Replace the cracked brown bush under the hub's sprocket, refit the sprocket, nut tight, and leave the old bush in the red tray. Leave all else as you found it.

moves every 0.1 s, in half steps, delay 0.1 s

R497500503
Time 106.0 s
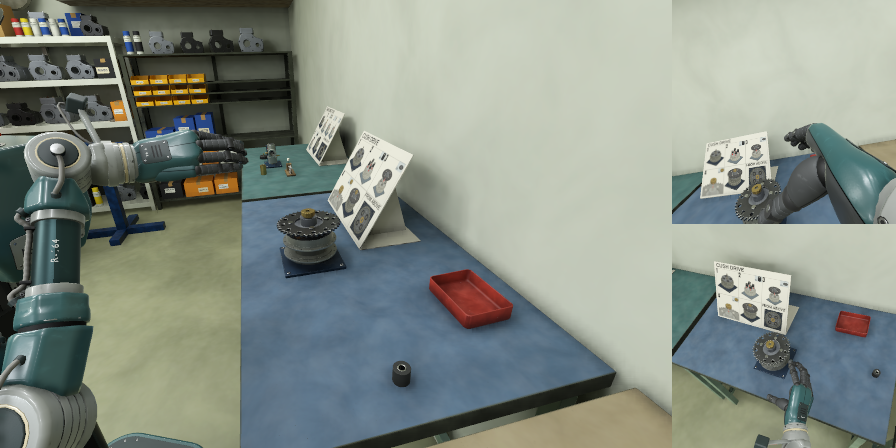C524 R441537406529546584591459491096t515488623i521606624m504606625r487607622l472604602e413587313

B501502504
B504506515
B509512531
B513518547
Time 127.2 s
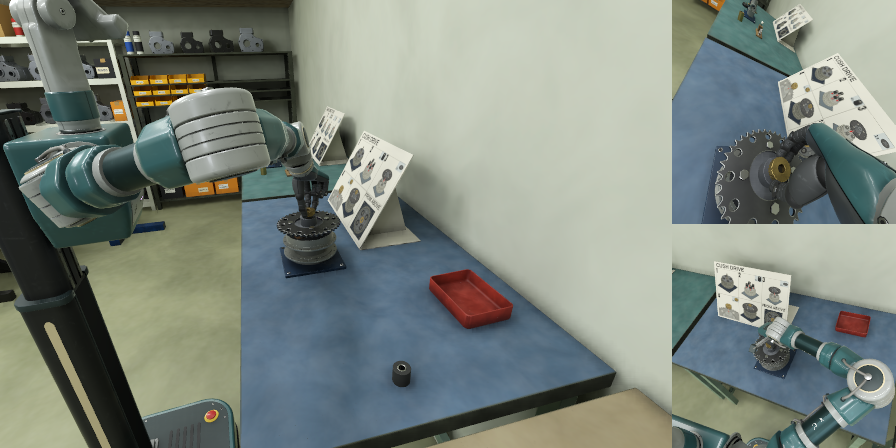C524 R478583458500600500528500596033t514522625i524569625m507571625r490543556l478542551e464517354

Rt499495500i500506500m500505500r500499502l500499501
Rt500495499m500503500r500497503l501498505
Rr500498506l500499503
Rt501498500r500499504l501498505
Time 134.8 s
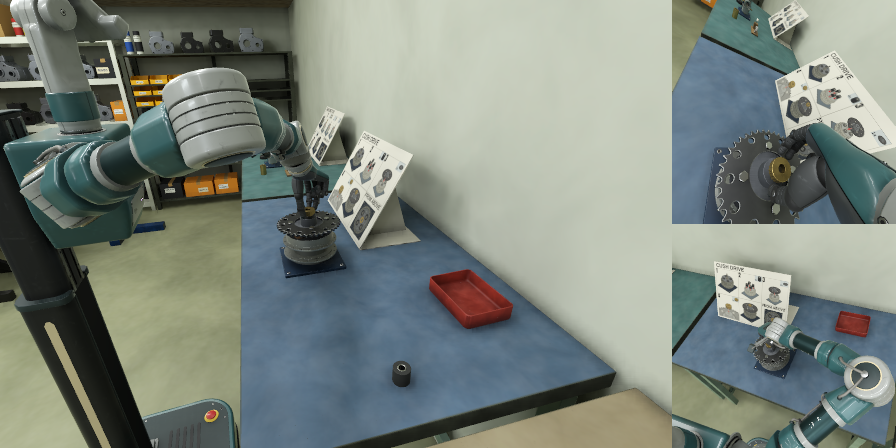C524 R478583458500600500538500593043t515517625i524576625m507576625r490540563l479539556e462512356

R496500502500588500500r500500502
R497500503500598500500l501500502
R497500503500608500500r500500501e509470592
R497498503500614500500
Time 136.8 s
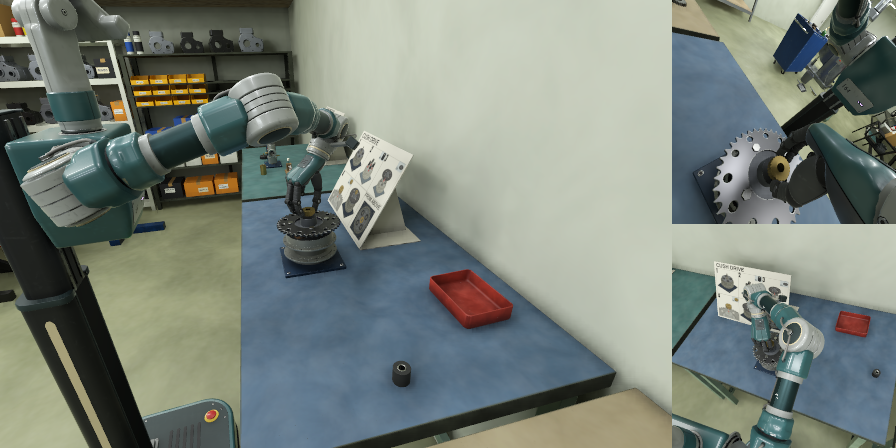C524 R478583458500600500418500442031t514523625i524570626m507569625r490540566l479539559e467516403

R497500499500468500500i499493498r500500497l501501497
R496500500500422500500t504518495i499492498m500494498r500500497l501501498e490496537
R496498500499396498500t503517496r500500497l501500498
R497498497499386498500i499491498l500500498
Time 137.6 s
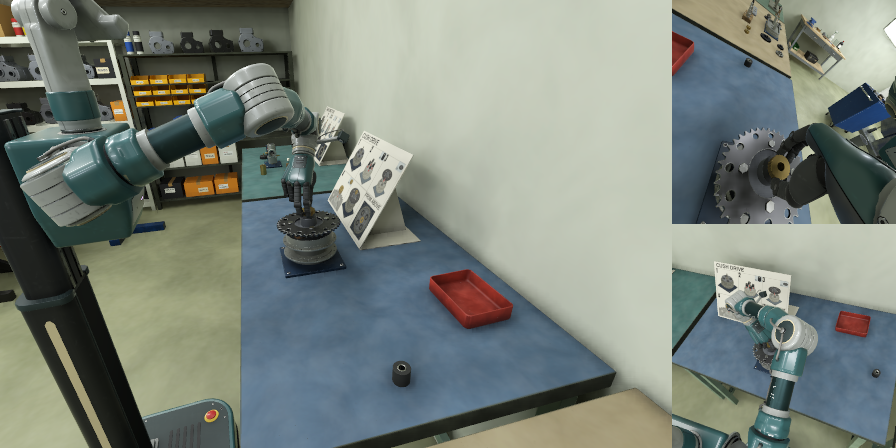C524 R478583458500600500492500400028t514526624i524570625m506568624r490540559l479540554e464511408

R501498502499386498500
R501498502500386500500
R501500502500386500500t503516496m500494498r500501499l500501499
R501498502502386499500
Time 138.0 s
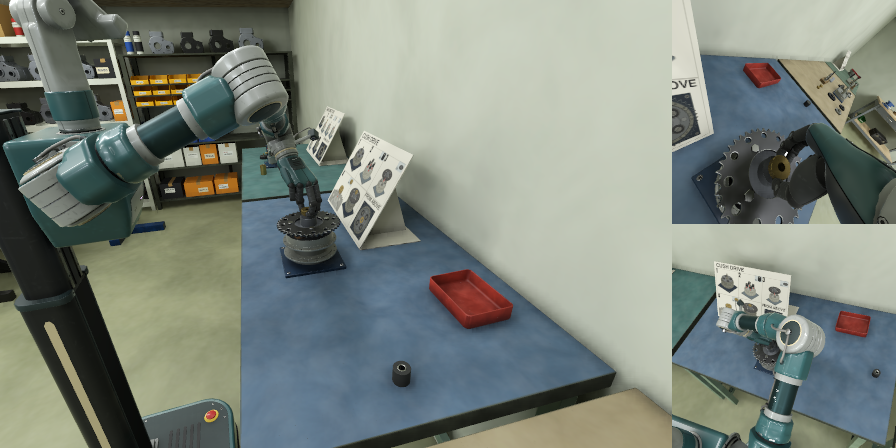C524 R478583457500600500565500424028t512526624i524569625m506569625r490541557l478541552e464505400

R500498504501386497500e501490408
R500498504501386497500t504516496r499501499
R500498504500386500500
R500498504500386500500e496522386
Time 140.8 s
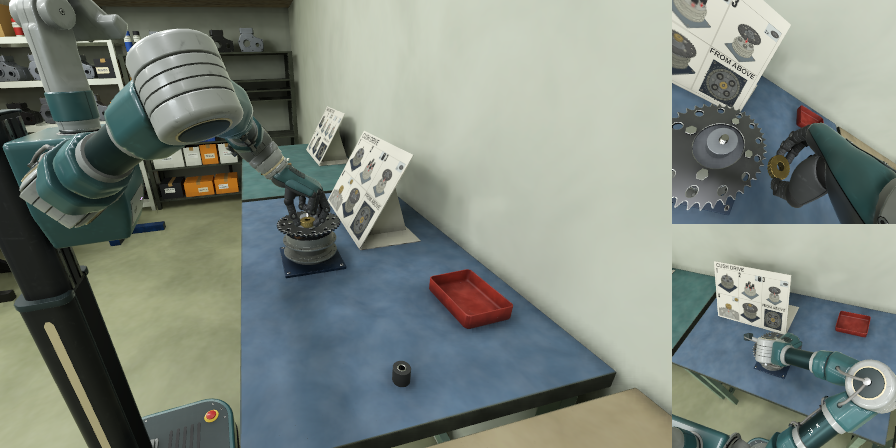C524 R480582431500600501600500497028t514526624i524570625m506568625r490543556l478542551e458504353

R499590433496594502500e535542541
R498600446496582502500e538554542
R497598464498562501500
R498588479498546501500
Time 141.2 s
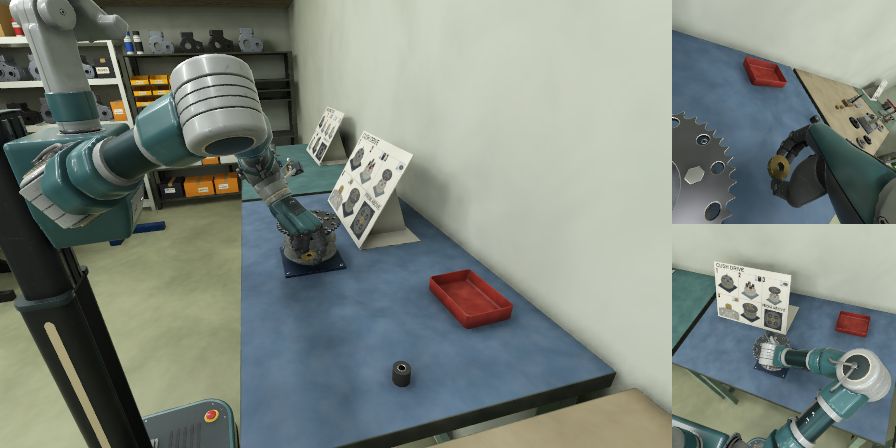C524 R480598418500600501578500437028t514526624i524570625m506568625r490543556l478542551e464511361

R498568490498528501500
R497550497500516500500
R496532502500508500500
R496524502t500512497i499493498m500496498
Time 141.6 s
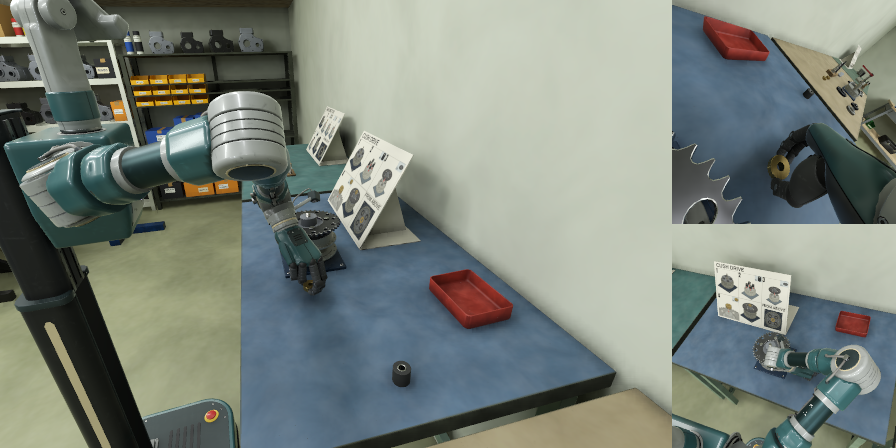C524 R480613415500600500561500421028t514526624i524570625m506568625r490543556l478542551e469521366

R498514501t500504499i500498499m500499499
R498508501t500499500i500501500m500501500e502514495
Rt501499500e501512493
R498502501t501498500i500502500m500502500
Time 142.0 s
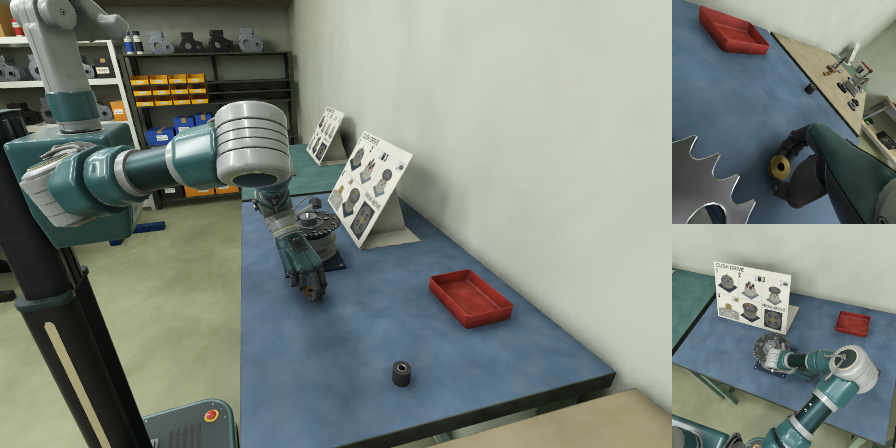C524 R480617415500600500560500420030t513525624i524570625m506569624r490543556l478542551e469523367

Rt500498500i500503500m500503500
Rt501493500i500506500m500506500r500499501l500499501
Rt501490500i500507500m500507500r500500503l500500503
Rt502489500i500507500m500505500r500498506l500499504
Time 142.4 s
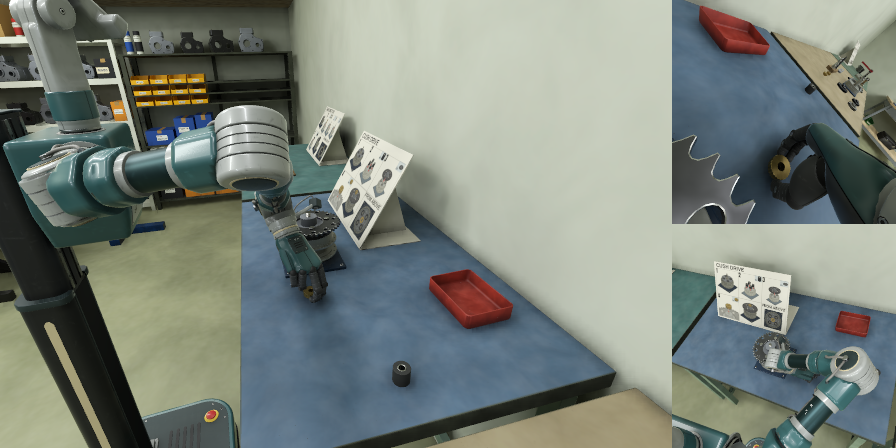C524 R480617415500600500560500420035t514523624i524574625m506572624r490543556l478542551e469524367

Rt502491500i500506500m501503500r500499503l501497504
R496496502t501492501i500507501m501504501r500497504l501498505
R497484499t500497501i500507501r500498504
R498472501t499501500i500504500
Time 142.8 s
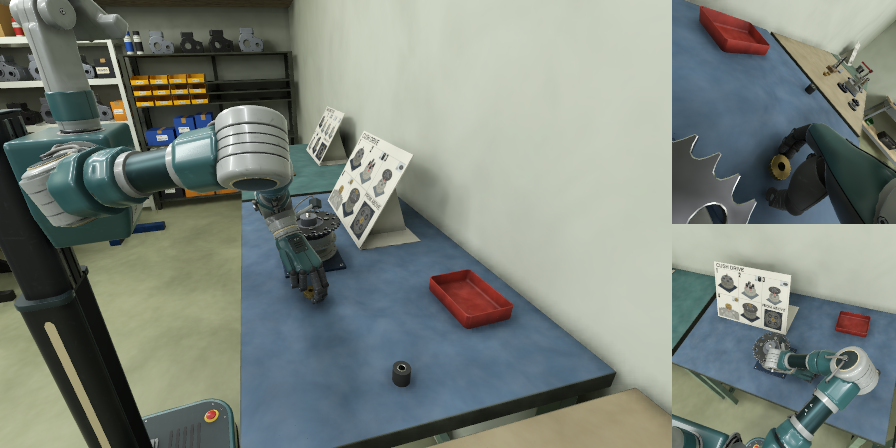C524 R480617415500600500560500420053t516511624i524581625m506578625r490541561l478539556e469524367

R498464501t500504500i500498500l500500502
R497460503i500496500r500501502
R495450504500496500500i500496500
R498434510499494498500
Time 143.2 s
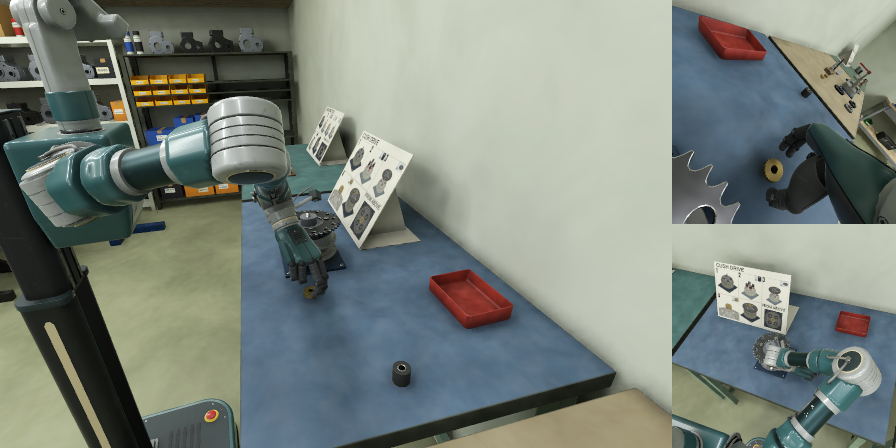C524 R480611414500600500560500420054t515513625i524582626m507580625r490539565l478539559e468521365

R497416519500492500500
R495406535500488500500
R494404551500484500500
R495414568500480500500e488450538
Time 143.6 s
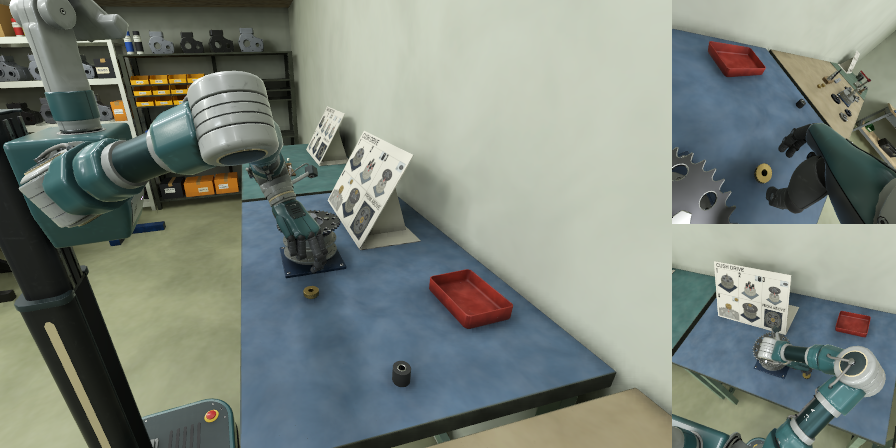C524 R480595418500600500565500424052t515513625i524580625m507580625r490540566l478539560e465513363

R494426586500478500500
R495442598500476500500
R492460606500474500500
R494480605500472500500
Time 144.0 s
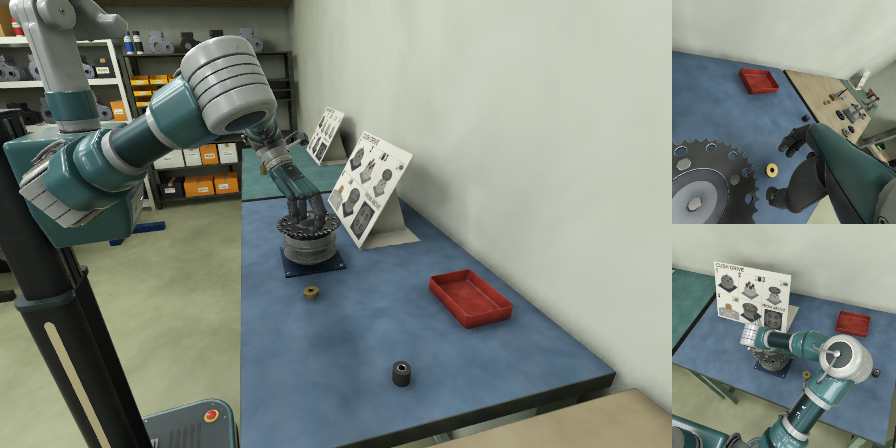C524 R479580434500600500575500434052t515513625i524580625m507580625r490540566l478539560e464504373

R493496599500472500500
R493510584502476499500
R495520559501480497500
R495522535502486499500
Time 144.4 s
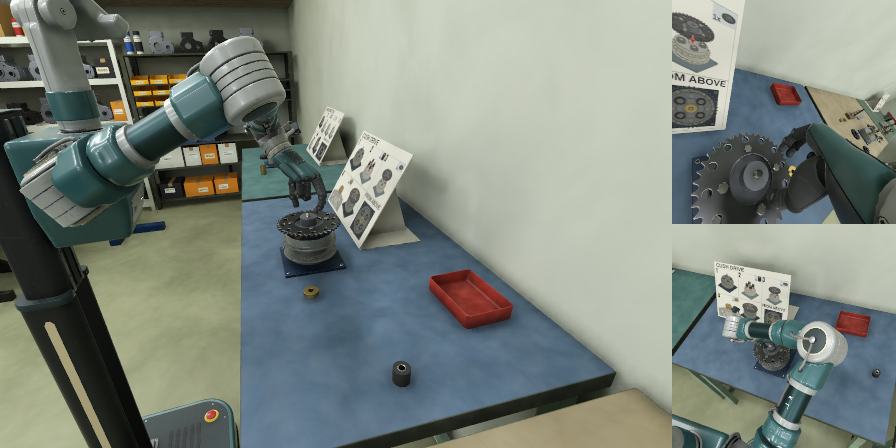C524 R478579455500600500587500450052t515513625i524580625m507580625r490540566l478539560e465505390

R497512514500492500500
hold
hold
hold
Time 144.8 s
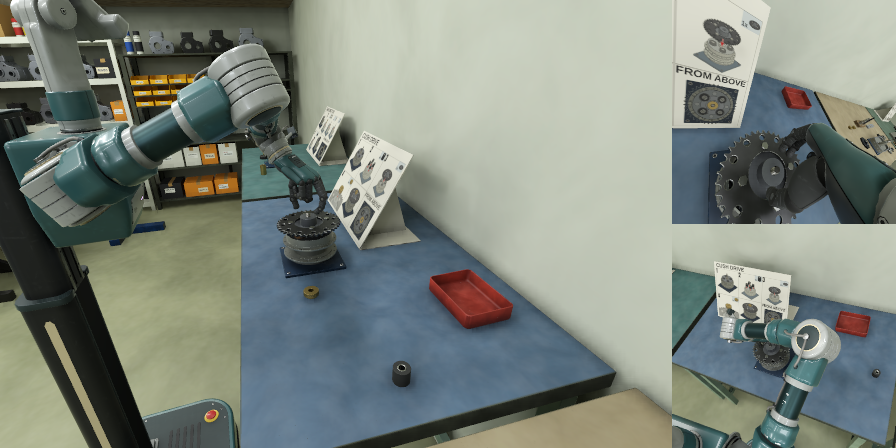C524 R478581457500600500589500455052t515513625i524580625m507580625r490540566l478539560e465506392

hold
hold
hold
R497500503
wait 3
R498514501
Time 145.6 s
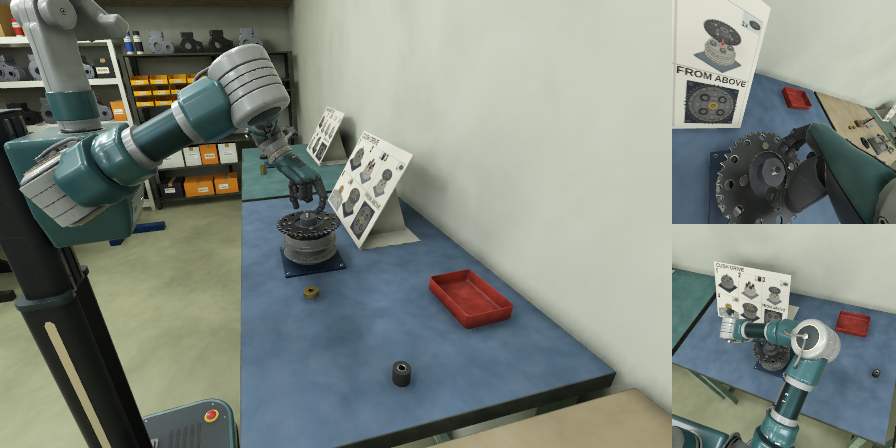C524 R478581458500600500589500455052t515513625i524580625m507580625r490540566l478539560e465506392

R499528498
R498534501
R498526501t500502500i500497500m500497500
R496516502t500508500i500492500m500491500
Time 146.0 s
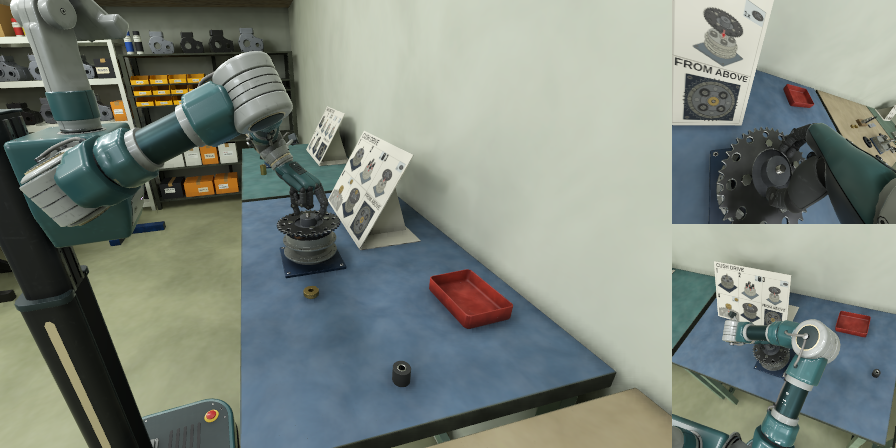C524 R478586458499600500589500455052t515513625i524580625m507580625r490540566l478539560e466508393

R498508501t500511500i500488500m500488500
R498504501t500511500i500488500m500488500
Rt500504500i500495500m500499500
Rt501516496i499495498m499493497r500500499l501500499
R494502502t503532490i498487496m499485494r500500497l501500497
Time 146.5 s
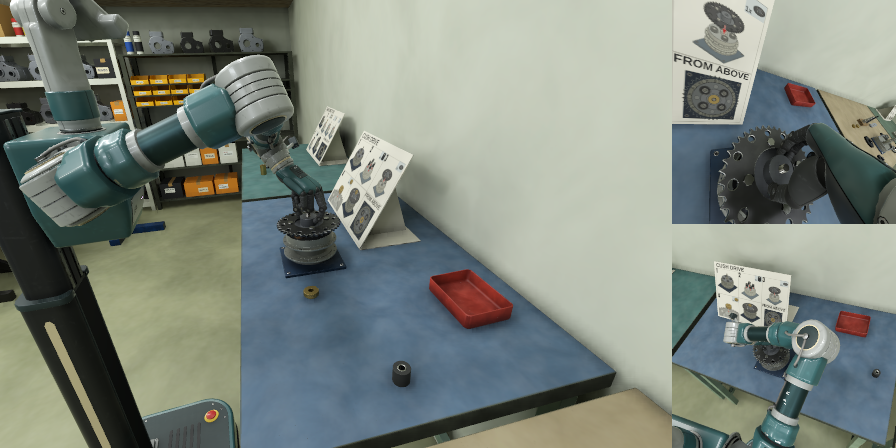C524 R479588457500600500589500455038t515519625i524571626m507572626r490540566l478539560e466509393

Rt504543482i497480494m499479491
R496498502i497480494r500500497
R498496501t504542482i497478493m499476490r500500497l501500497
R498490501i497477493
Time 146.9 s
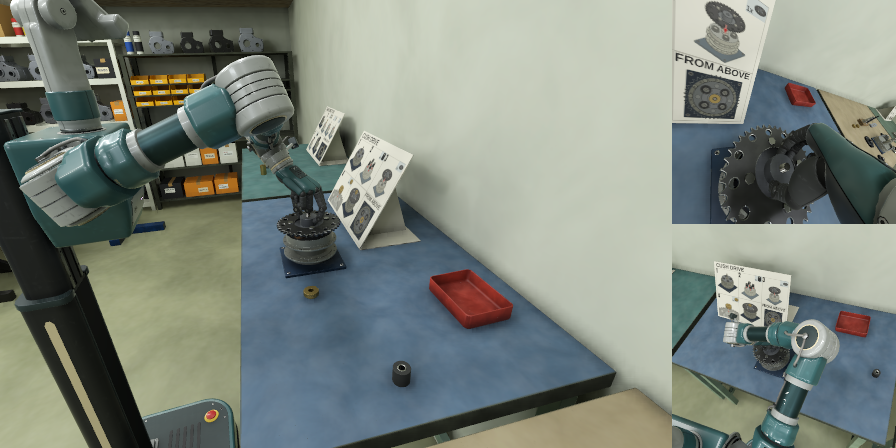C524 R478588458500600500589500455035t515522624i524571625m506573625r490540563l479539557e466509393

R497486499r500500497
R498474501r500500497l500500498e491480495
R496454502e488474492
R496438502501500497500e486470489
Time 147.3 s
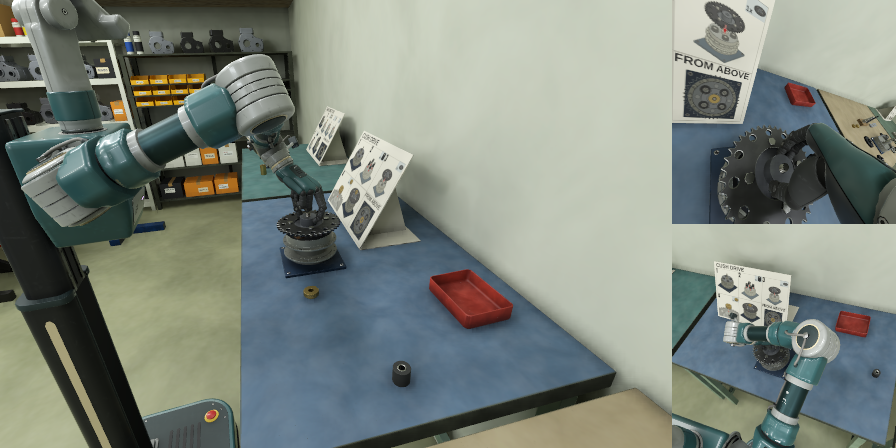C524 R478587457499600500589501455035t516522624i524571625m506572625r490540560l479539554e466508393

R496424500r500501498l500501498
R494422507500496500500
R486424519500492500500
R473444542500484500500r500501499l500501499
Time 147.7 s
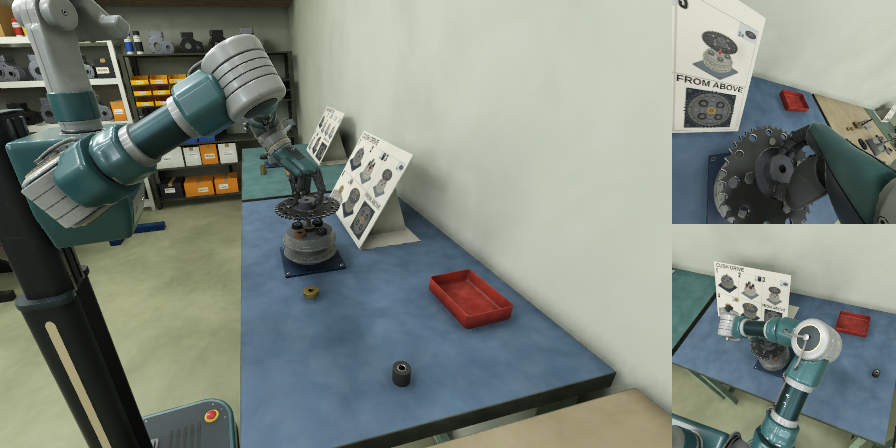C524 R478574458500600500589500455035t516522624i523571625m506572625r490540557l479540552e463502390

R454468570500478500500
R442496588500476500500
R437518595500476500500r499502499l500501500
R441534591500476500500
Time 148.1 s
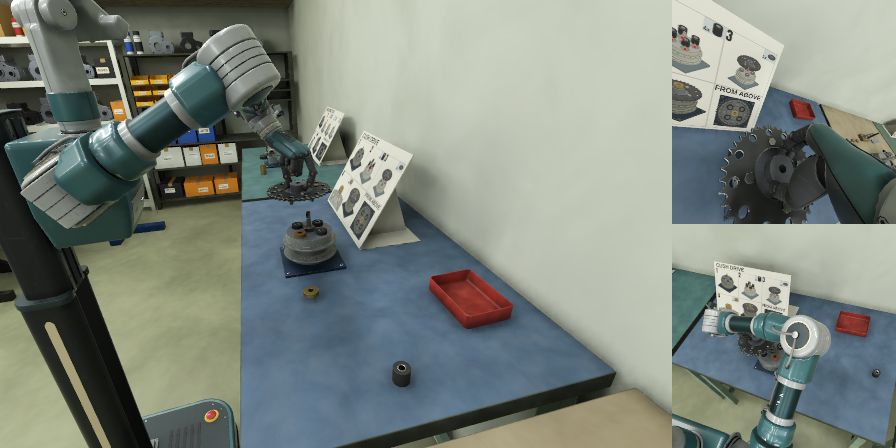C524 R471568469500600500595500467035t516522624i523571625m506572625r490541557l478541551e460499399

R444546586500478500500
R447556580502480499500e494546581
R450564574502480499500e507580576
R457572567500482500500e518612562
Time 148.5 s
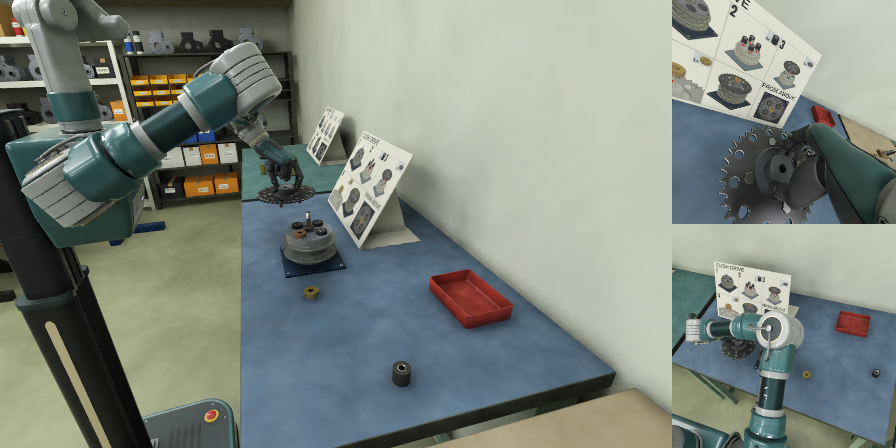C524 R460578487500600500598500482035t516522624i523571625m506572625r490543556l478542551e458505416

R463582555500484500500e518628551
R472584541500486500500e513626536
R479578527502488499500e509614520
R489564514502492499500e507596506
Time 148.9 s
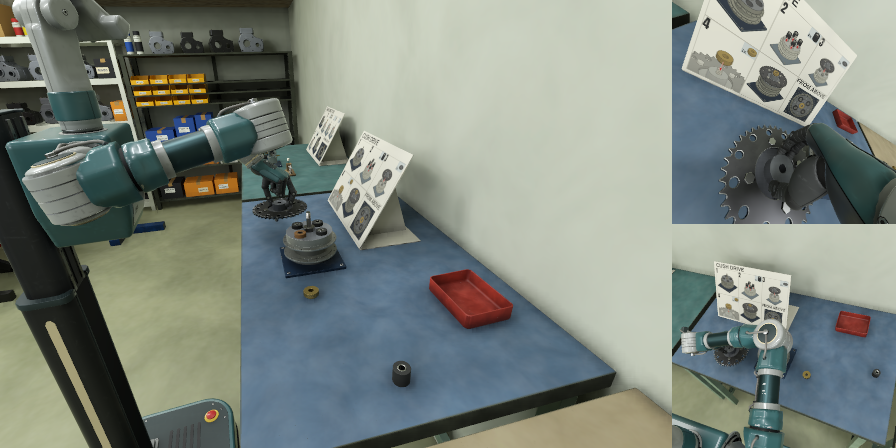C524 R452595499499600499600501494035t516522624i523571625m506572625r490543556l478542551e461529427

R493548505
R497530499e501558497
R497518499e503546492
R497516497500498500500t501523494i499489497m500488496e500540496
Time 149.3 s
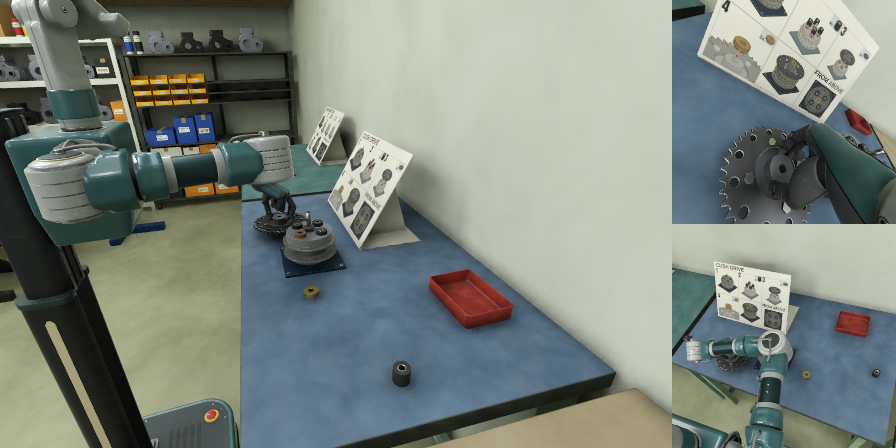C524 R451606501500600500600500498035t516522624i523571625m506572625r490543556l478542551e462544428

R499508498t500501500i500499500m500499500e500522496
Rt500499500i500501500m500501500e499516498
R499506498500500500500t500499500i500501500m500501500
Rt500499500i500502500m500502500
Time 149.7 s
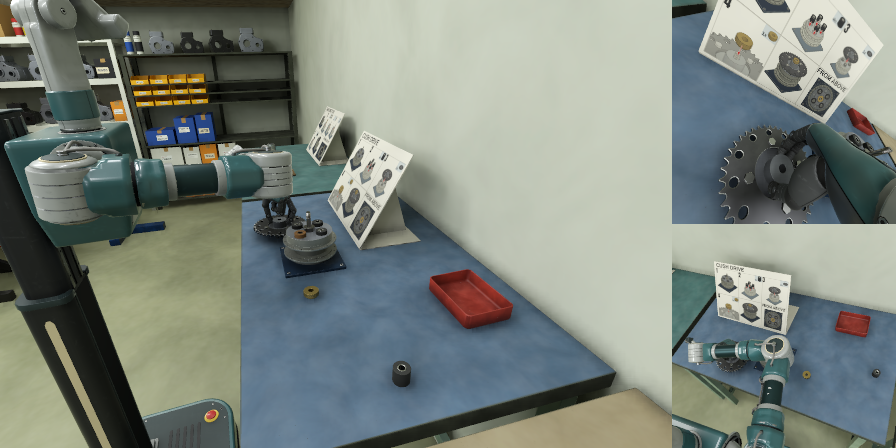C524 R451608501500600500600500498038t516520625i524572626m506574626r490543556l478542551e462550427

Rt500498500i500503500m500503500
R497500499t500492499i500508500m500508500r500499504l501498502
Rt499490499i500508500l500499503
Rt499495500i500504500m500504500r500498507l501498505
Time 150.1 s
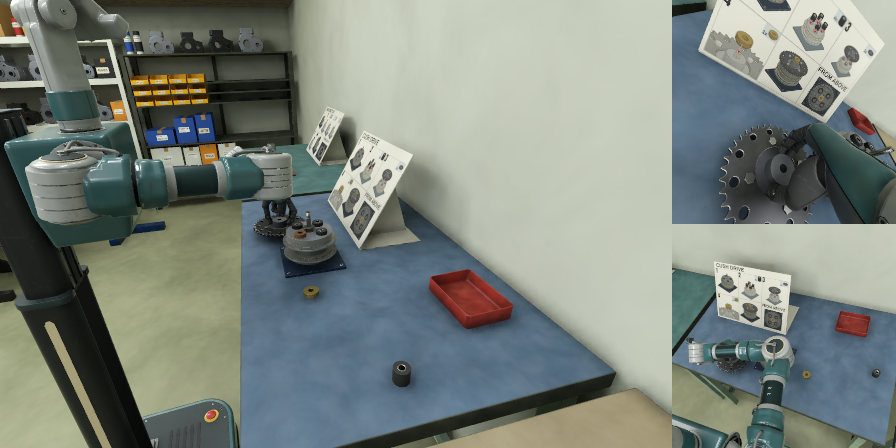C524 R451609501500600500600500498045t516517625i524576626m506577626r490543556l478542551e462550427

Rm500500499l500499503
Rr500500503
Rt500499500r500500502l500500502
R497500499r500500502
Rt499499500
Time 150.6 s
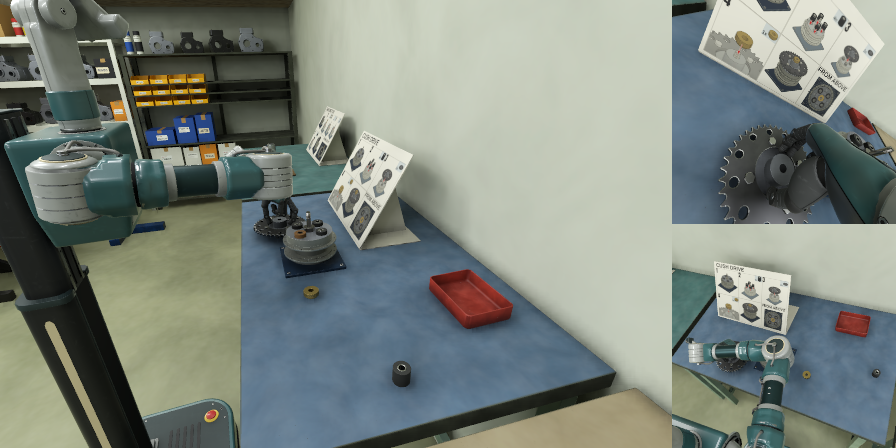C524 R451609501500600500600500498052t515514624i524580626m506581625r490541564l478540557e462550427

Rr500500502l500500502
R497498499t499502500i500497500m500498500l501499502
R497488499t500505500i500495500m500496500
R497474499m500496500r500499500
R499466498m500499500
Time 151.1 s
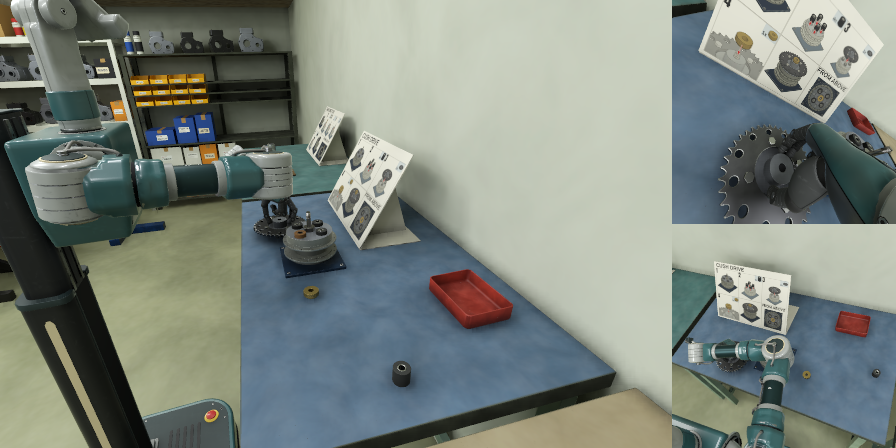C524 R451608501500600500600500498046t515516624i524577626m506578625r490541566l479539559e462550427

R501464497t501514498i499492499m500494499r500500498l500501498
R506462489t500502500i500498500m500499500r501500500l500501500
R511456476t500498500i500501500m500499501r500500501l500500501
R523448457m500501501r500500501l500500501
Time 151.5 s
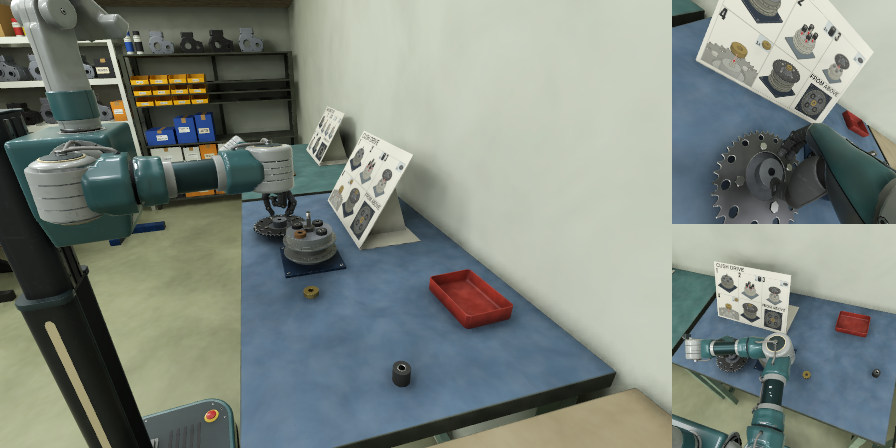C524 R452601499500600500600500498034t515524624i523572625m506574625r490540565l479540559e463546426

R534442442
R543442429e525410426
R545442424e520390415
R548442420e512398407
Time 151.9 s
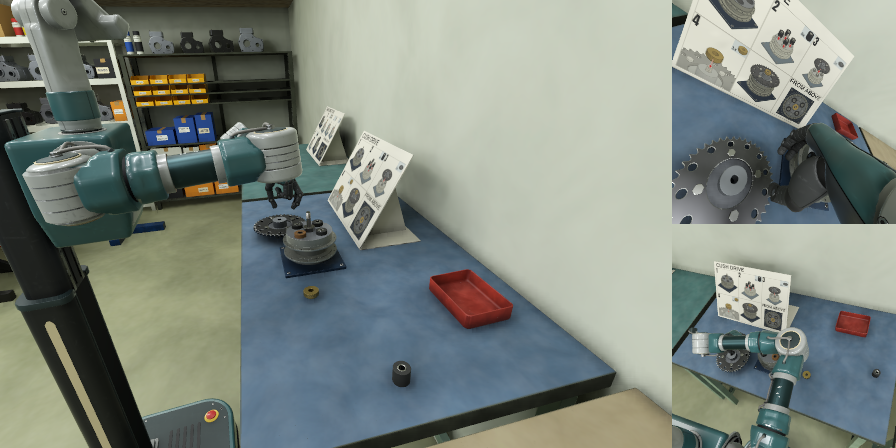C524 R459590488500600500600500498042t515519624i524575625m506575625r490540566l478539559e468537415

R547446418
R551452417
R551454417
R547464423
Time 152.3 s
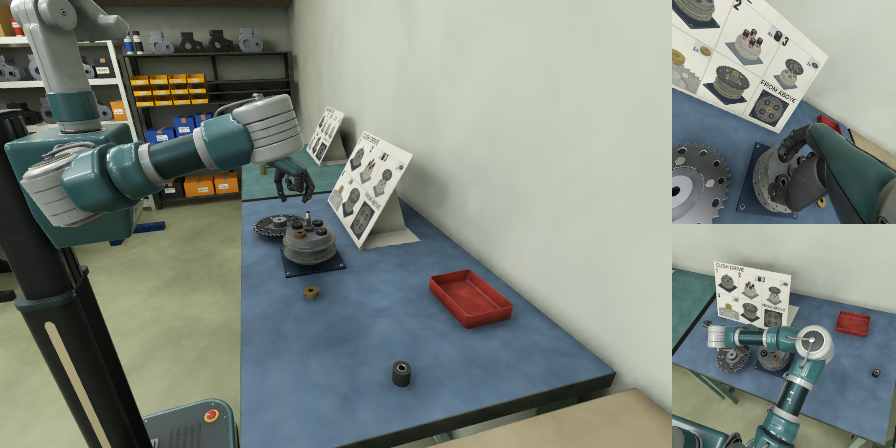C524 R470579471500600500600500498042t515519624i524575625m506575625r490540566l478539559e470522396

R540474432
R529492452
R519504468
R509508485
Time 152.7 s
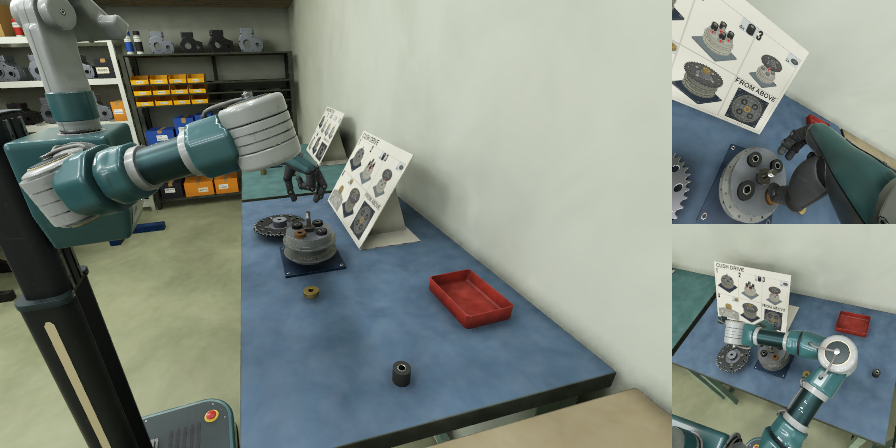C524 R477575459500600500600500498042t515519624i524575625m506575625r490540566l478539559e470520379

hold
hold
R496500502
hold
hold
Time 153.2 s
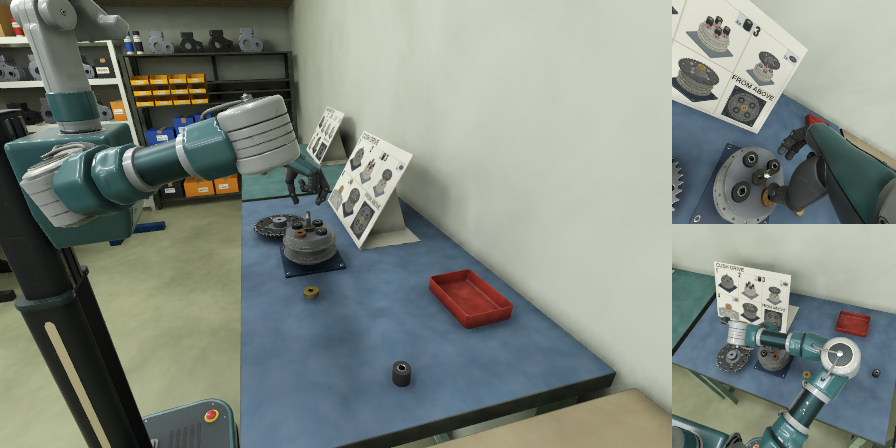C524 R478576457500600500600500498042t515519624i524575625m506575625r490540566l478539559e470521377

hold
hold
R497500503
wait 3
R496486502
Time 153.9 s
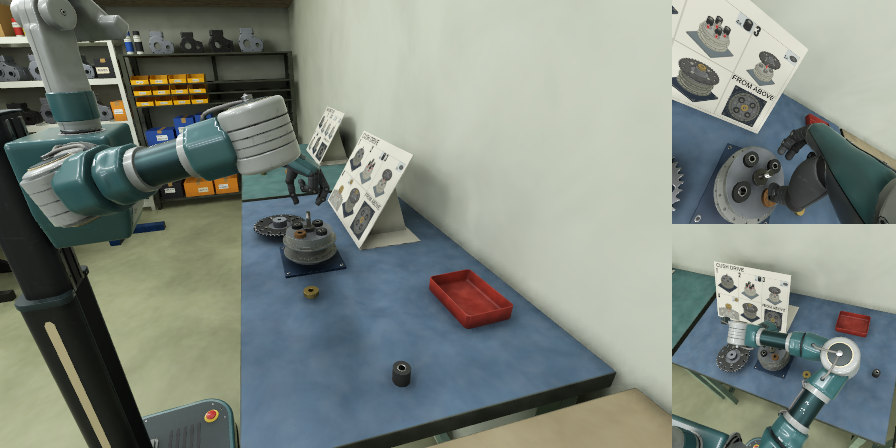C524 R478576458500600500600500498042t515519624i524575625m506575625r490540566l478539559e470521377

R496474502
R496468502499502498500
R497474497499506498500
R491500489500516500500
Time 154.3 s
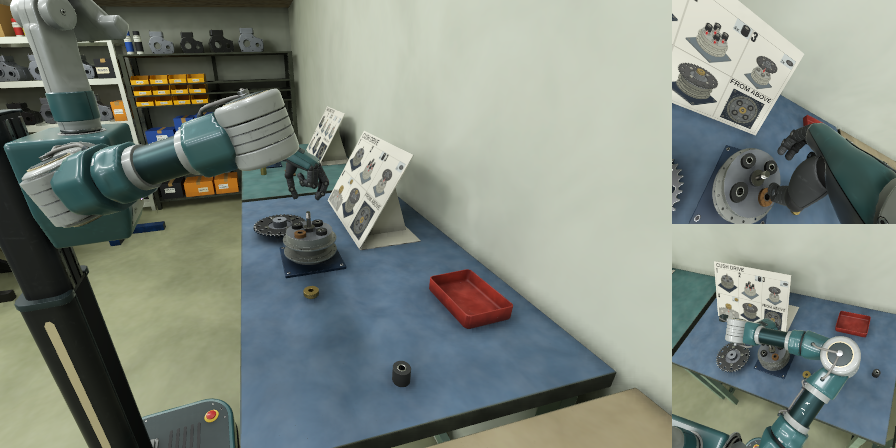C524 R478572457500600500600500497042t515519624i524575625m506575625r490540566l478539559e470519377

R484532479500526500500
R479562472500532500500e503506512
R478572470500534500500e502502514
R480566474500532500500e500496515
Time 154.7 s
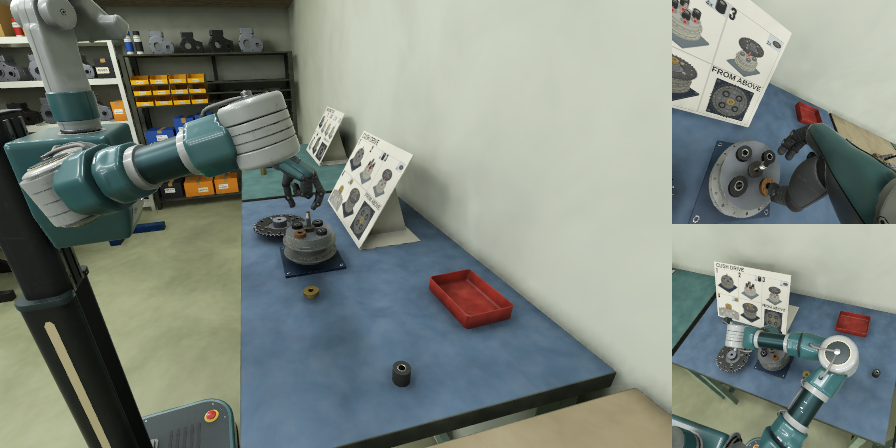C524 R476579453500600500598500480042t515519624i524575625m506575625r490540566l478539559e470520378

R482556479500526500500e501500517
R489540490500516500500e501500513
R494530496e502506510
R498516501498502501500
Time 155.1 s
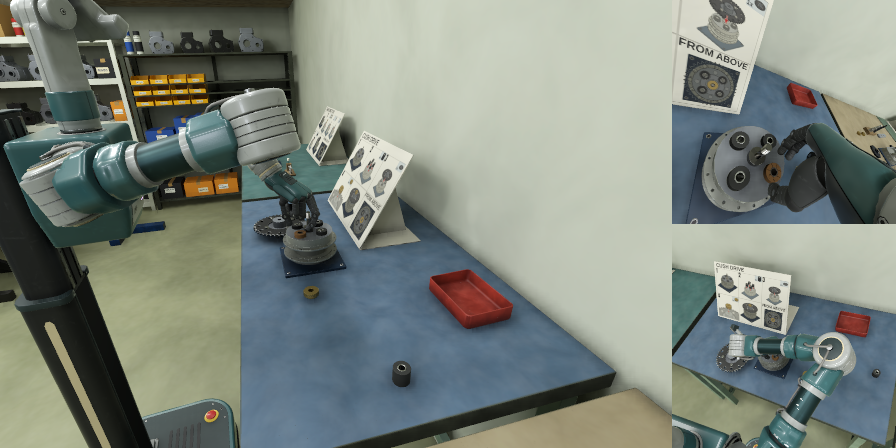C524 R473590449500600500594500465042t515519624i524575625m506575625r490540566l478539559e470519381

R498506501
hold
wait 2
R498502501
R498508501
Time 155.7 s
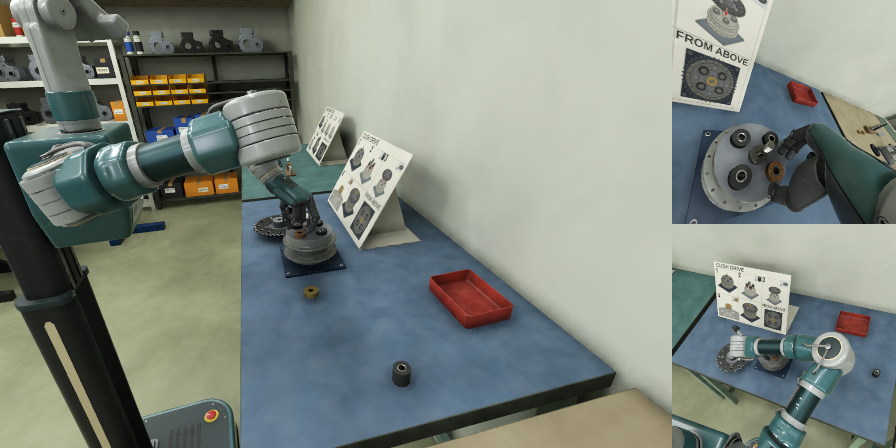C524 R473591449500600500593500464042t515519624i524575625m506575625r490540566l478539559e470520382

R497516499t500501500i500499500m500499500
R496518500
R496516502
R496510502
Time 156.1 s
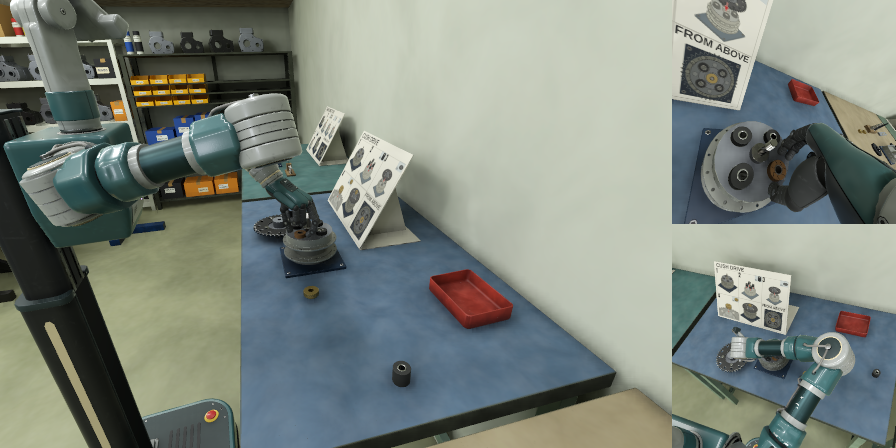C524 R473594449500600500593500464040t515519624i524574625m506575625r490540566l478539559e471521382

R498506501t500505500i500494500m500494500
R498504501t500511500i500490500m500490500
Rt500505499i500497499m500498499
Rt501509499i500496499m500497499r500500497l501500498
